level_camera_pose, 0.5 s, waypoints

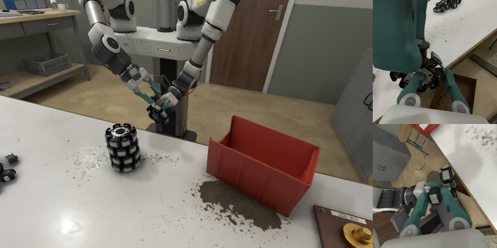R -99 302 599, 68 73 -1, -52 47 -71, 23. L -96 375 594, -58 43 -69, -44 55 71, 29. Camera 1183, 2 57 82, 100 -4 0
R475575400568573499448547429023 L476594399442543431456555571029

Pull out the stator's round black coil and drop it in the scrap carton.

R471572402567574501448548429000 L482593390456557430442541570001
